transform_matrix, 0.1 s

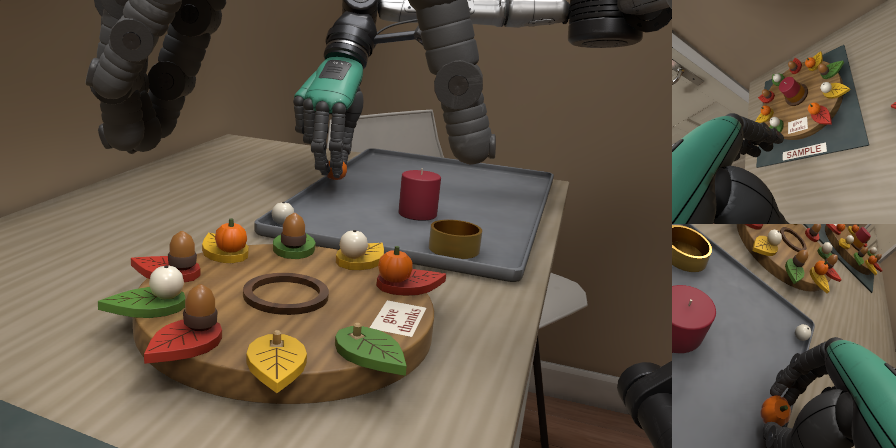R 465 -405 48, -1 0 -100, 29 96 0, 23, tips 15 27 124, 24 65 125, 6 65 125, -10 40 61, -21 40 55. L 440 269 232, 0 0 -100, -100 0 0, 96, tips 15 12 123, 21 -106 124, 4 -106 125, -13 -107 122, -28 -104 102. Base. Camera 416 530 282, 4 -95 -32, -100 -7 6
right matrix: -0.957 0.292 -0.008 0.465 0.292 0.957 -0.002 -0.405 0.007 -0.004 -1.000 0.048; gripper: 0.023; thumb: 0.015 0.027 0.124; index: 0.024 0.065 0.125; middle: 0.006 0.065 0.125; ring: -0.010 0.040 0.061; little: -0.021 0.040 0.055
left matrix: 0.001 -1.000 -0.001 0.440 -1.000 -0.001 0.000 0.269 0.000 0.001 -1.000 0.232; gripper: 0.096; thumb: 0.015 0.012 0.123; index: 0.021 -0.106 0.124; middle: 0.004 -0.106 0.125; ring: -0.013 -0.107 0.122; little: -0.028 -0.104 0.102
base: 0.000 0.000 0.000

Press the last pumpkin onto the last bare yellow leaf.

right matrix: -0.921 0.389 -0.005 0.466 0.389 0.921 0.006 -0.356 0.007 0.004 -1.000 0.064; gripper: 0.007; thumb: 0.016 0.038 0.122; index: 0.023 0.058 0.124; middle: 0.006 0.060 0.124; ring: -0.010 0.041 0.058; little: -0.021 0.040 0.053
left matrix: 0.000 -1.000 -0.001 0.440 -1.000 0.000 0.000 0.269 0.000 0.001 -1.000 0.232
